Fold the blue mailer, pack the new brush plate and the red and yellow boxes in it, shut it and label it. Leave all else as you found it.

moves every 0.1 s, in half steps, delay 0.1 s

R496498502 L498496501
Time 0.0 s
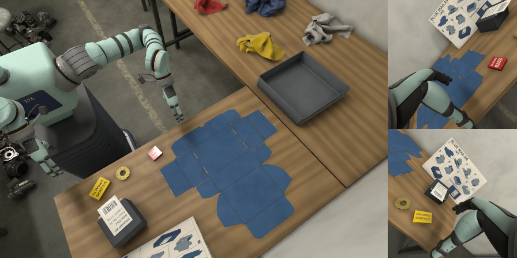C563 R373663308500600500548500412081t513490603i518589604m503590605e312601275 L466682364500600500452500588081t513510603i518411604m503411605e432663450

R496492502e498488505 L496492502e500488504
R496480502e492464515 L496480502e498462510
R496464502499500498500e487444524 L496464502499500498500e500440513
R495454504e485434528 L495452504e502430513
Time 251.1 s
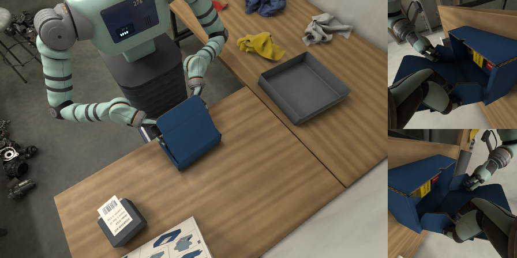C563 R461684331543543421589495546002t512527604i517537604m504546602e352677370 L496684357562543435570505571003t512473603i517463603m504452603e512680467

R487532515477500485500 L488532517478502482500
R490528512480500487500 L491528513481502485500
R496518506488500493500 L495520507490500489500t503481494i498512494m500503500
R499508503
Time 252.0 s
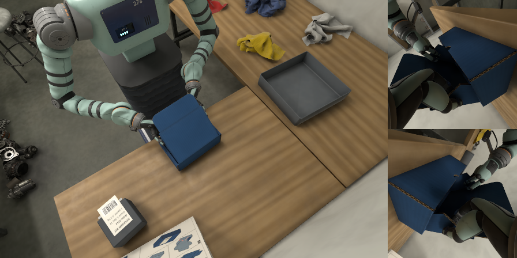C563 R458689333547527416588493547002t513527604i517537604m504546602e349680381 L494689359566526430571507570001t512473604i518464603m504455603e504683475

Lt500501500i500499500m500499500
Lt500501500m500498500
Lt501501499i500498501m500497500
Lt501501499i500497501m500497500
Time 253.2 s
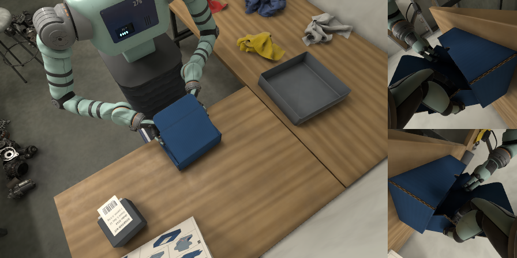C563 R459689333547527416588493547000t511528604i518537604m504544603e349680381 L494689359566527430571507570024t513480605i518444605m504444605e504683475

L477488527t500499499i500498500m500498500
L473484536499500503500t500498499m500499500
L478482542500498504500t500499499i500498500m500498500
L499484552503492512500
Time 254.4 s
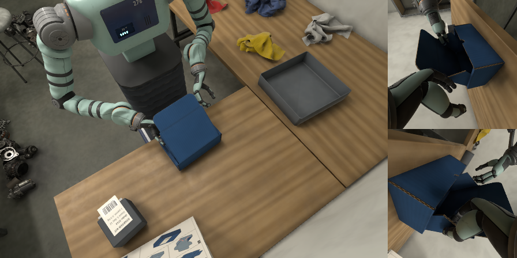C563 R459689333547527416588493547000t511528604i518537604m504543602e349680381 L503684375563562452545521587041t512487604i518434606m504434605e498683483

L518488473510480529500t500502500i500498500m500498500
L513488471510482529500t500505500i500495500m500495500
L510486471510482529500t500502500i500498500m500498500e484510430
L509486469510480529500t500505500i500495500m500495500e505504428
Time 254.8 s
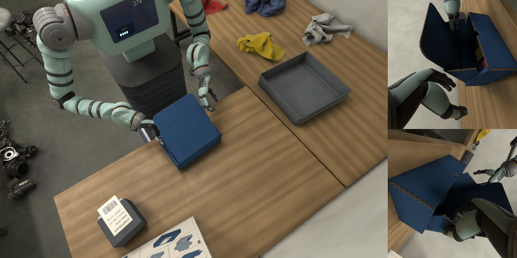C563 R459689333547527416588493547000t511528604i518537604m504543602e349680381 L506683369552578466527522594048t512491604i518430606m504430605e494687469

L507488468509480531500t500502500i500498500m500498500e520496432
L505488469509482531500t500505500i500496500m500496500e524492435
L503488470510482529500t500503500i500498500m500498500e523488438
L503488470510480529500t500505500i500496500m500496500e524484439
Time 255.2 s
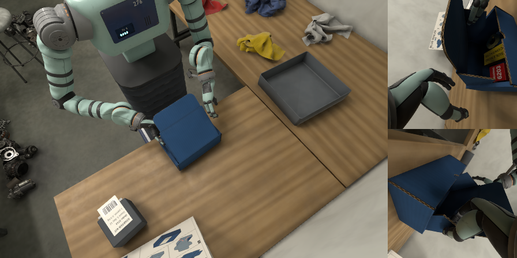C563 R459689333547527416588493547000t512528604i518537604m504543602e349680381 L506681362537591479508519598056t512495604i518426606m504426605e498685454

L501488470509482527500e523482447
L498492483503490516500e515490471
hold
L502498504500500500500
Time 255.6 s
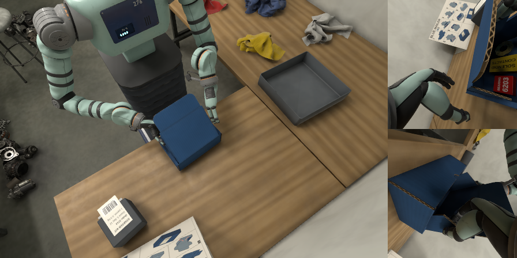C563 R459689333547527416588493547000t512528604i518537604m504543602e349680381 L506680358526595486497516599062t512498604i518424606m503424605e502683447

hold
L502498499501498502500t500501500i500498500m500498500
Rt504519493 L501496488504492513500e510490480
L503494479508484525500t500503500i500497500m500497500e525480465
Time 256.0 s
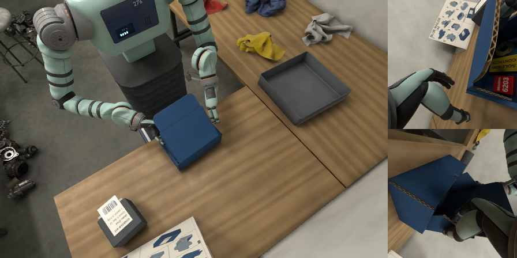C563 R459689333547527416588493547000t512528604i518537604m504543602e349680381 L506680357522597488494514599064t512499604i518422606m503422605e502682445

L503494474508480530500e532476460
L498494474508482530500t501503500i500498500m500497500e531476463
L497494475508482530500i500498500m500498500e530474465
L496496478509482531500t500502500i500497500m500498500e520476468
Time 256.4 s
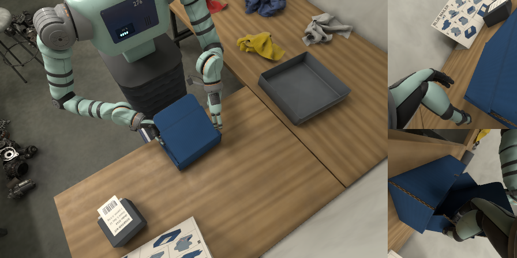C563 R459689333547527416588493547000t512528604i518537604m504543602e349680381 L505680351501600497477504597070t513502604i518419606m503419605e509676436

L495500480510482530500e520478472
L495500480510480529500t500502500i500498500m500498500e515482475
L496502482508480530500m500498500e507486479
L494504483508482530500t500502500i500498500m500497500e512484483
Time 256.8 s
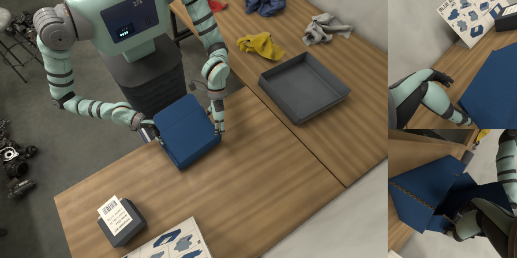C563 R459689333547527416588493547000t512528604i518537604m504543602e349680381 L503681346477597503464489592075t513505604i518416606m503417605e512672431

L494504483508482530500e508486485
L495504485508480530500t500502500i499498500m500497500
L494506487508482530500e498494487
L492508488508482530500t500502500i500499500m500498500e512488492
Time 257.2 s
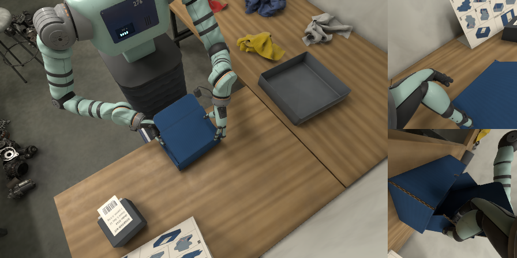C563 R459689333547527416588493547000t512528604i518537604m504543602e349680381 L501682342455589504455473585080t513507604i518415606m503414605e513670427

L494510487510480529500i500498499e510490493
L494510487510480529500t500502499i500497499m500498500
L492510488508482530500e497498495
L491510491508482530500e511494499
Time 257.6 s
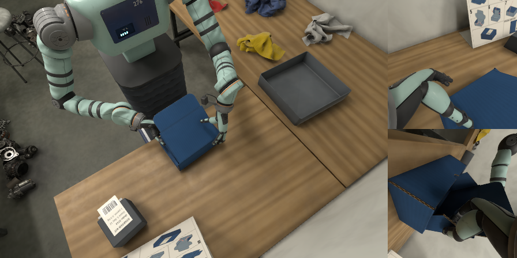C563 R459689333547527416588493547000t512528604i518537604m504543602e349680381 L499684339435576503452456576081t512509604i518412605m503412605e514668425

L492510493508480530500t500502500i500499500m500499500e508496498
L493510490508480530500t500501500
L493510490508482530500t500501500i500499500m500499500
L489512492510482529500m500499500e497500499
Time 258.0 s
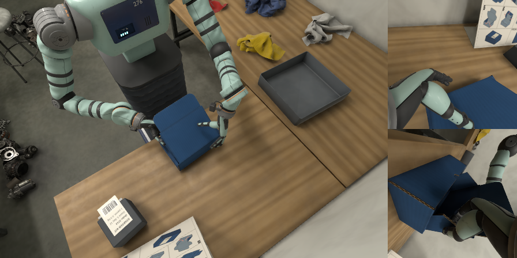C563 R459689333547527416588493547000t512528604i518537604m504543602e349680381 L496687336419559497453440565081t512510603i518412604m503411605e514668425

L490516498508484525500e507500505
Ri497485492 L488518503505488520500e501506511
L487520506506488517500
L487518506504490513500
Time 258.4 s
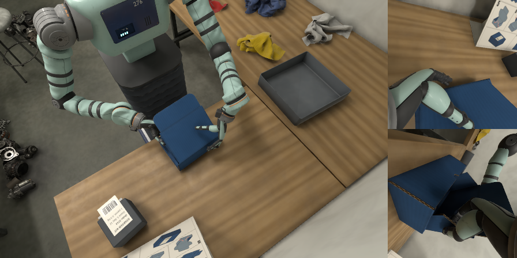C563 R459689333547527416588493547000t512528604i518537604m504543602e349680381 L494691336411545491458429556081t512511603i518411604m503411605e513669427

L493510504502494508500
hold
L499498503
hold
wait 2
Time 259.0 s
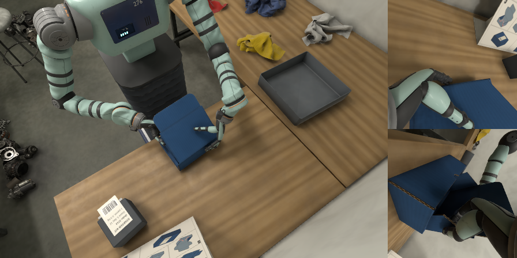C563 R459689333547527416588493547000t512528604i518537604m504543602e349680381 L493692336410542489459427554081t512511603i518411604m504410605e512670428

Rt502510497i499493496
Rt500499500i500500501
Rm500501500
Rt501498500i502500500m500502500
Rt501498500i501501501m500503500
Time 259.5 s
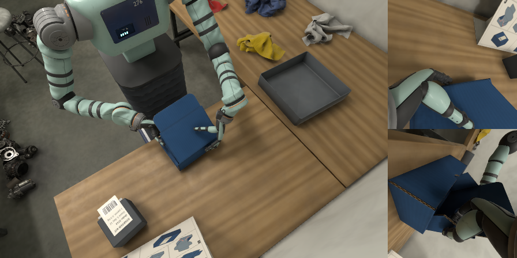C563 R459689333547527416588493547003t512526604i518539604m504544602e349680381 L493692336410542489459427554081t512511603i518411604m504410605e512670428

Rt501498500i500502501m500504500
Rt500493500i500513501m500510502
Rt500495500
Rt500498500i500514500m500507502
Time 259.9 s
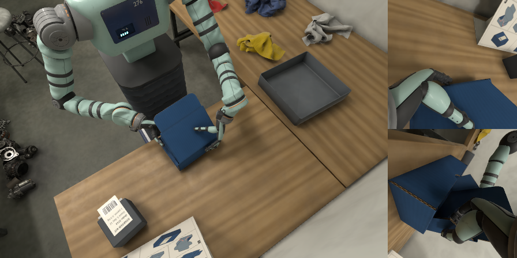C563 R459689333547527416588493547017t512521604i518548605m504552604e349680381 L493692336410542489459427554081t513511603i518411604m504410605e512670428

Rt501502500
Rm500502501
Lm499501500
R496494511t500499500i500501500m500502500
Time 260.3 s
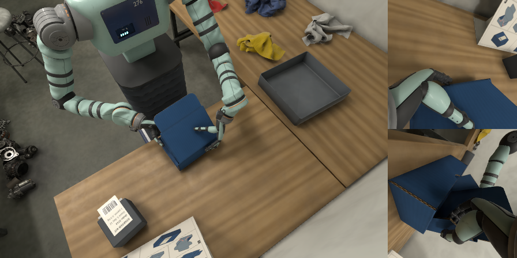C563 R459689333547527416588493547021t513522604i518556605m504556605e349680381 L493692336410542489459427554081t513511603i518411604m503410605e512670428

R487490524t500499500
R478488533503498501500i500501500
R471486532506498504500
R461486521511498508500
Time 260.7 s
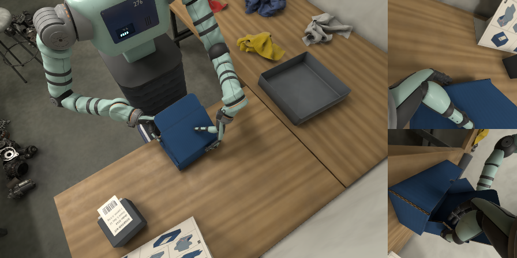C563 R454688339547530417588493547023t513521604i518557605m504557605e344679384 L493692336410542489459427554081t513511603i518411604m503410605e512670428

R452486506520498514500e455466471
R445488496527496518500e449452449 L497500504494500496500
R443488492528496520500e447438437 L494504510482500486500t500499500m500501501
R447490492528496520500t500501500i500499500m500499500e453430436 L491504513472500480500
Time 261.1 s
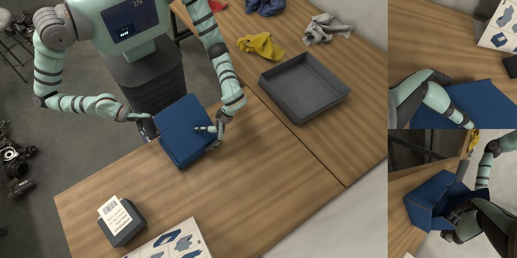C563 R443686339544550426587496549023t513521604i518557605m504557605e333668375 L492693337412545486456432559081t514512603i518411604m503411605e511672430

R451488495528494520500e460424437 L489504514472500478500m501500500
R466488503528496520500t500503500i500498500e477434440 L489508514472500478500e490524543
R490490516528496520500t500501500i500499500e503458443 L490510512469500477500
R511492528529496519500t500502500i500498500 L494510510469500477500t496497501m500499500
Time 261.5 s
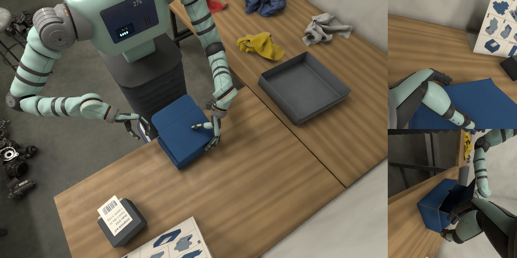C563 R435685340537571440586498551020t513523604i518556605m504556605e328655362 L491695339420555475446455571081t515512603i518411604m504411605e508678440

R523494533529496519500t500499500i499500500m500499500 L495510509470500479500
R529494537528496520500t499500500i499500500 L496512506472500480500t495497501
R529494537528494520500t500499500i500501500 L498514505479500484500
R529494537528494520500t500501500i501500500 L500512504486500489500t494497500
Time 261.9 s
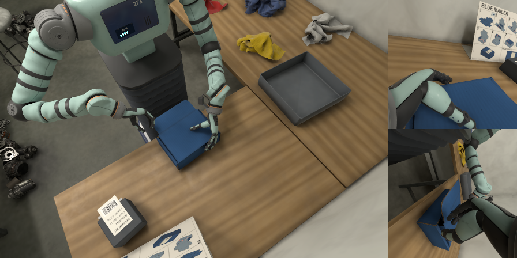C563 R441685348527587458584499554020t513523604i517555605m504556605e338654351 L490698340428560464442477578081t515511603i518411604m504410605e504682447

R532494538528496520500 L499506503493500495500
R535496541529496519500t500502500i500498500
R540500545529494519500t501507499i499495499m500498500 Lt494497500
R550508551523496515500t500500501i500499500m500499500
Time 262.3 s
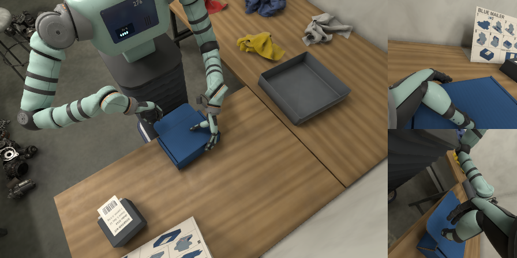C563 R448685358514597479582500557016t513526604i518553605m504555605e353654341 L490699340430560462441480578081t514511603i518411604m504410605e503682448

R561518557513498509500t500498500i500501500e586536498 Lt493496500
R562520554506498504500e577542511
R552518546 Lt493495500
R535514530 L501500502
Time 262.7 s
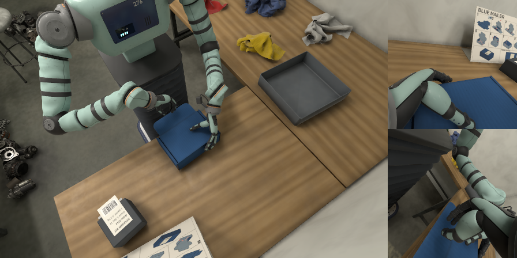C563 R461690369509599486582500558018t513524604i518554605m504554605e370661342 L490699340429560462441480578081t514511603i518411604m504410605e503682448

R515504513 Lt492495500
Lt492494500
hold
Lt492494500
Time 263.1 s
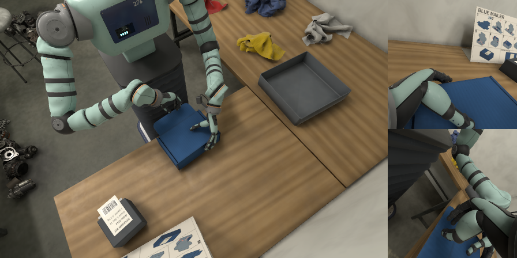C563 R463691371510599486582500558018t513524604i518554605m504554605e372662343 L490699340429560463441480578081t514510603i518411604m504410605e503682448

hold
hold
R500500500 Lt491494500
hold
hold
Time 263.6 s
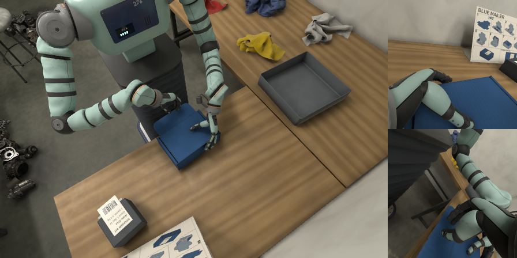C563 R463691370510599486582500558018t513524604i518554605m504554605e372662343 L490699340429560463441480578081t514510602i518411604m504410605e503682447

hold
Lt491494500
Lt490494500
hold
hold
hold
hold
hold
Lt490494500
hold
hold
hold
hold
hold
hold
hold
Lt491494500
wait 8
Lt492494500
R501498502
R499512503
R495528504
R495540504
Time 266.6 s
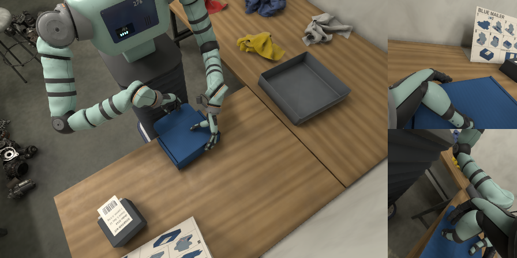C563 R462694371510599486582500558018t513524604i518554605m504554605e371664345 L490699340429560463441480578081t514509602i518411604m504410605e503682447

R496548502
R498550501
R500552500 L500500500
R500548500m500503502 L502498499
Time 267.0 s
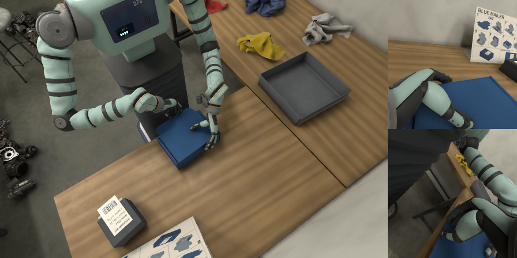C563 R462705371510598486582499558017t513524604i518554605m504551603e369668349 L490698340429560463441480578081t514509602i518411604m504410605e503682447

R499540498m500504503e495518522 L502498499
R502518495m499505504 L500496500506500504500
R505492493m499504503 L499492503514500511500
R507472492 L501488502519500515500
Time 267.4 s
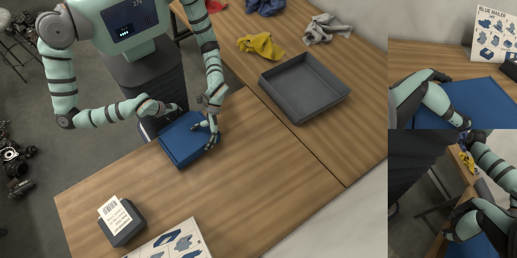C563 R462709370510599486582500558019t513524604i518554605m504556606e369670351 L490698340427559466442473577081t508505603i518411604m504409605e504681446

R509460491 L500486500524500517500t500501501
R510454488500502500500 L501484497525500519500t505505501m499503500
R509454487m499500499 L503486496525500519500t506505501i500503501m499506501
R510458484m499499499 L503486496525500519500t505504500m499507501
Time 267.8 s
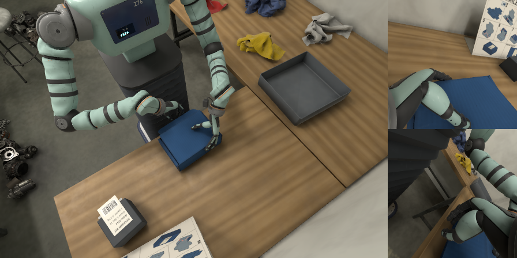C563 R464701368510599487582500558019t513524604i518554605m504557607e371666347 L491695339419554476447452570081t510508603i518409604m504405604e509677439

R514462482 L504488494525500519500i500503501m499509502
R516468479m499499499 L504490494524500517500m498510502
R519476475m499499499 L505490496521500516500i500501500m498510502
R518486478m499499499 L503490496518500514500i500499500m498511502
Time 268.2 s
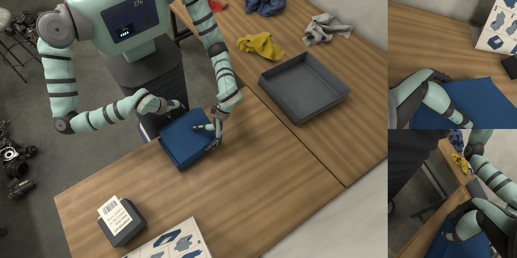C563 R468695364510599487582500558019t513524604i518554605m503555605e375662342 L492693338412546485455434560081t513510603i518412605m504407604e512672432

R514494484 L501492497513500509500m498511502
R509496487 L500494500508500507500m499510501
R506496490 L498494501504500505500m499509501
L498494501503500501500
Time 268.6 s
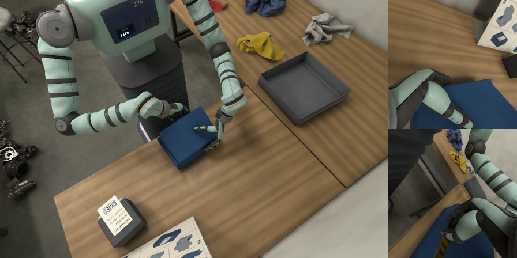C563 R470695360510599487582500558018t513524604i518554605m503555605e377661341 L492692337410542488459427555081t513510603i518411604m503411605e514670429

R502496499
hold
Lm500506501
L497498504
R504496503498502501500m500499500 L495498507490502494500
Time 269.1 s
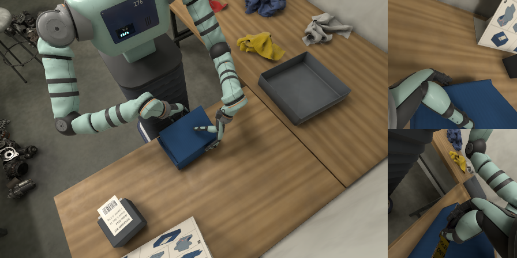C563 R470695360510599487582500557018t513524604i518554605m503555605e377661341 L492692337410542488459427554081t513510603i518411604m503412605e514670429

R504498505498504501500 L493500512482504486500m500505501
R504498507 L493500512480502486500
R499498507m500501501 L492502511480500487500m500504500e481522525
R496498506 L492504511482500486500t498500500m500503500e478522524
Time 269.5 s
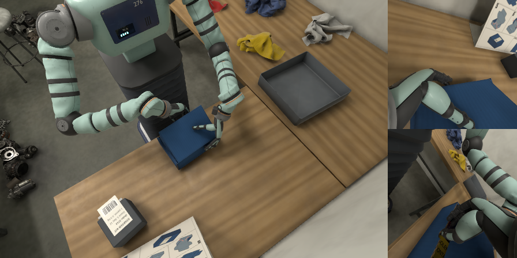C563 R471695361509599486583501556017t513524604i518554605m503553605e378661342 L492693338414548484453438563081t515511603i518411604m503414606e511674434

R495496507m500502501 L491504509481500485500m500501500
R491494513e495508507 L491506509479500484500t496500500
R486492520 L491506509477500485500t496500500m500499500
R482486527 L493506508477500485500t495500500m500498500
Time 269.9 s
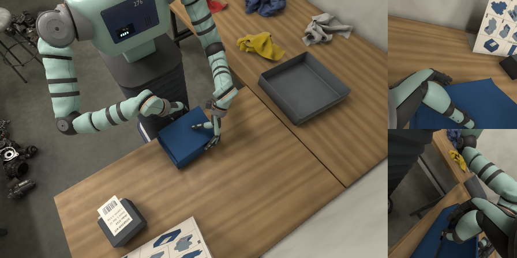C563 R469695363509599486583500556018t513524604i518554605m503555606e376662343 L491695340420555476448454571081t515511603i518411604m503415606e507678440

R480484528m500500499 L495508507476500483500m500497500
R481484525 L495508504479500484500t495499500m500497500e494512528
R484486521 L497508504481500485500e498508523
R491492513 L497506504483500488500t496499500
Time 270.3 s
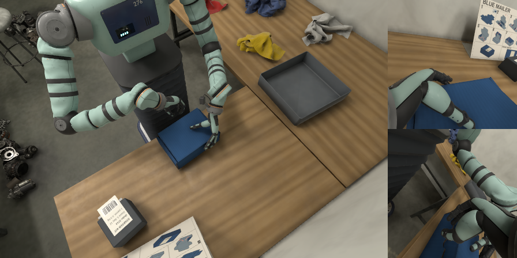C563 R465692369509598485583500556018t513524604i518554605m503555605e374662343 L490697340426559467443472577081t513511603i518411604m503411606e505681446

L497504504488500493500t496499500
L499504503493500495500
L499506503
L499506503
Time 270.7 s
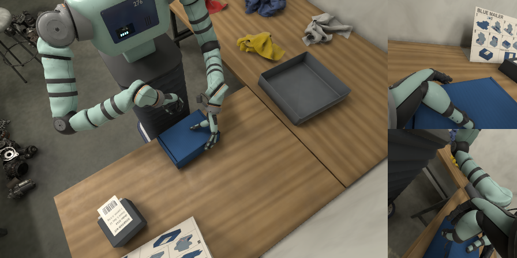C563 R465691370509599486583500556018t513524604i518554605m503555605e374662343 L490699340429560463442480579081t513511603i518411604m503411606e504682448

L498504501t495499500
L498504501t495498500
hold
hold
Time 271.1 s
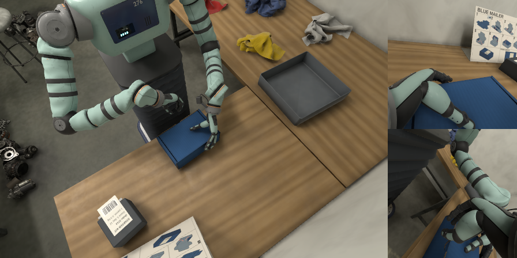C563 R465691370509599486583500556018t513524604i518554605m503555605e374662343 L490700340429560463442480579081t513511603i518411604m503411606e504682448

L499498503
hold
hold
R499496503 Lt496497500
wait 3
R480498477502510490500 L502484499
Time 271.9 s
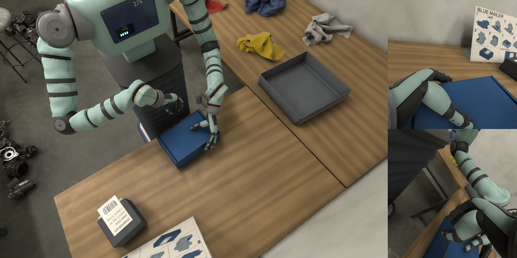C563 R464691370509599486583500556018t513524604i518554605m503555605e374662343 L490699340429560463442480579081t513511603i518411604m503411606e504682448

R457500450502522481500t500499500i500501500m500501500 L503468496499502498500t496496500i500501500m500500499
R446500440500526478500 L501464497496510493500t499499500
R446498440500526478500i500502500e400502542 L502470499494518487500t503500501i500502500m500502499
R449500441500528478500i500501500e409500547 L503480501495524485500m500502500
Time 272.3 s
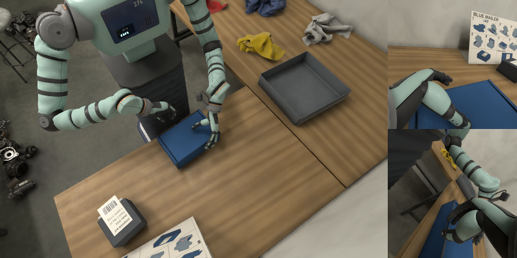C563 R454691357522596484591486540020t513523604i518555605m503556605e353663349 L491694340430563467447485583081t510508603i518412604m503412605e508680446

R449500441500528478500t500499500i500501500m500501500e416494546 L505486502494528483500t503499501i500502501m500503500
R450502440500526478500 L508492503493530481500
R450502440500526478500t500499500i500501500m500501500 L505492502495530480500t500497501i500502501m500503501
R450502438500528478500 L504490503495530480500m500502500
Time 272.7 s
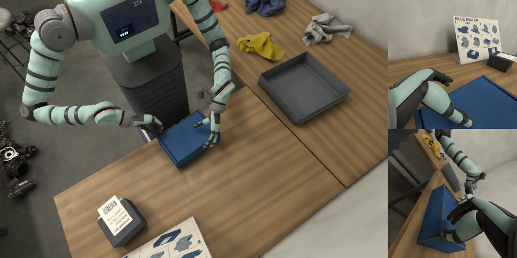C563 R443692343535592479593470521022t513522604i518556605m503557605e336660359 L492692340434572479465495594080t513507604i518414605m503415605e516676443

R450502440500528478500t500499500i500501500m500501500 L504490503493530481500t500497500i500503500m500503500
R451504441500528478500 L503492505493530481500t500496501i500502500m500501500
R451504441500526478500t500498500i500501500m500501500 L504490505495530480500t500490501i500505501m500503500
R451504441500526478500i500501500 L504490505495530480500t500499500i500501500m500501500
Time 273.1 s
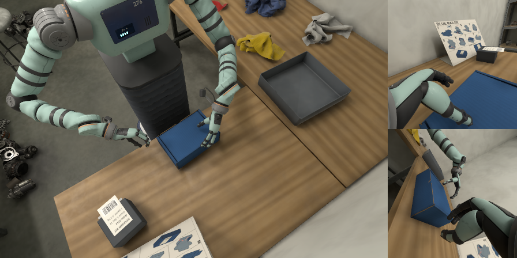C563 R432693329545585472589454501024t512521604i518557605m503557605e325655366 L493691341442581490488504599072t513502605i518418606m503417605e522671440

R453504441499528476500i500501500m500501500 L503492505494530483500t500496500i500503500m500502500
R453504441500528478500i500501500m500501500 L504492505493530481500t500503499i500499499m500502500
R451504437500528478500t500499500i500501500m500502500e487436460 L504492505495530480500t500499499i500503499m500505500
R451502437500528478500i500501500m500501500e494448465 L503490505495528480500t500501500i500501500m500501500
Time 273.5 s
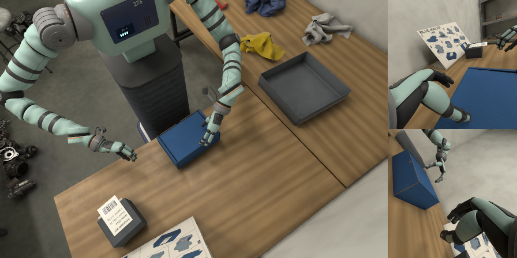C563 R422694315552576462577439483026t512520604i518559605m503559605e321644362 L494690342453588498512508599068t513500605i518420605m504420605e525666437

R450502438500528478500t500499500i500501500m500501500e497482490 L504490507495528480500t500492501i500505501m500503500
R451502441499528476500i500501500 L504490509495530480500t500497500i500504500m500504500
R454502442500526478500t500498500i500501500m500501500 L504490509493530481500i500503500m500502500
R453502441500526478500i500501500 L504490509494530483500t500493500i500506500m500503500
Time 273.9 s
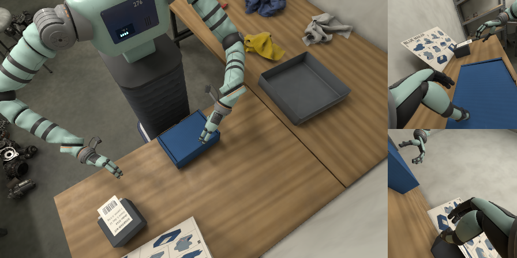C563 R411695300556567451561427469028t512519604i518560605m503560605e320642361 L495689343468595503536509593059t513496605i518425606m504424605e528663434

R456502442500528478500i500501500m500501500 L504490507496530482500t500499500i500502500m500504500
R461502448501526479500 L506490508495528480500t500498499i500503499m500505500
R469502459501520484500 L507490510494526483500t500500499i500503499m500505500
R483498479500512491500 L505490511495524485500t500498500i500504500m500505500e502490490
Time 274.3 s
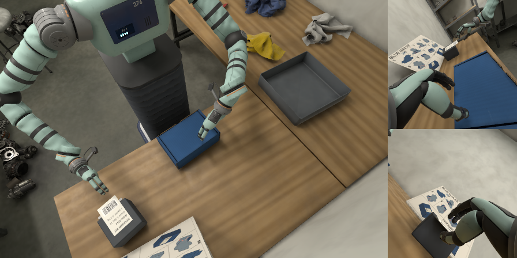C563 R401696288556559442543419459030t512518604i518561605m503561605e322647362 L497687344482598504556507582052t513493604i518429605m504429605e530659431

L507488510495522485500t500495500i500506500m500505500e502490490
L507488510496520487500m500505500e505488491
L507490510497518488500t500496500i500505500m500505500
L507490510497516490500t500496500i500505500m500505500
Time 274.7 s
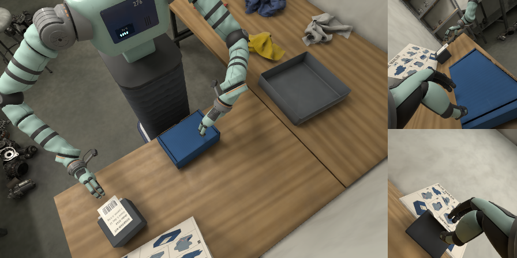C563 R401696287555558441541419458030t512518604i518561605m503561605e322647363 L499685346493600503569503572041t513489605i518435605m504435605e531657430

L507492510498512492500t500496500m500504500
L504494507t500496500i500502500
R501496502 Lt500498500i500501500
L501496502500502500500t500492499i500505499m500503499
